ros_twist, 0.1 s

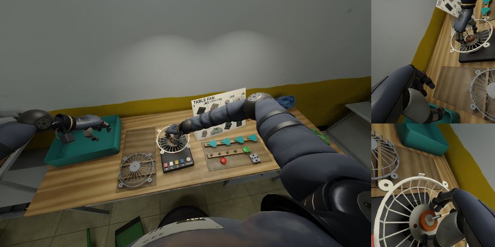R 561 -29 109, 2 0 -100, 67 74 2, 55, tips 15 12 124, 24 82 125, 6 81 125, -10 40 66, -22 39 59. L 530 298 305, 6 6 -100, -68 74 0, 26, tips 15 -19 124, 15 -76 125, 6 -44 74, -10 -40 66, -21 -39 60. Camera 125 -16 787, 62 -13 -77, -21 -98 0

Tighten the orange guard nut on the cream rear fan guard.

right_twist: {linear: {x: 0.001, y: 0.003, z: -0.005}, angular: {x: 0.00, y: 0.00, z: 0.00}}
right_gripper: {position: 0.033}
right_thumb: {thumb_x: 0.000, thumb_y: 0.042, thumb_z: 0.000}
right_index: {index_x: 0.000, index_y: -0.043, index_z: 0.000}
right_middle: {middle_x: 0.000, middle_y: -0.040, middle_z: 0.000}
right_ring: {ring_x: 0.000, ring_y: 0.000, ring_z: 0.000}
right_little: {little_x: 0.000, little_y: 0.000, little_z: 0.000}
left_twist: {linear: {x: 0.000, y: 0.000, z: 0.000}, angular: {x: 0.00, y: 0.00, z: 0.00}}
left_gripper: {position: 0.026}
left_thumb: {thumb_x: 0.000, thumb_y: 0.000, thumb_z: 0.000}
left_index: {index_x: 0.000, index_y: 0.000, index_z: 0.000}
left_middle: {middle_x: 0.000, middle_y: 0.000, middle_z: 0.000}
left_ring: {ring_x: 0.000, ring_y: 0.000, ring_z: 0.000}
left_little: {little_x: 0.000, little_y: 0.000, little_z: 0.000}
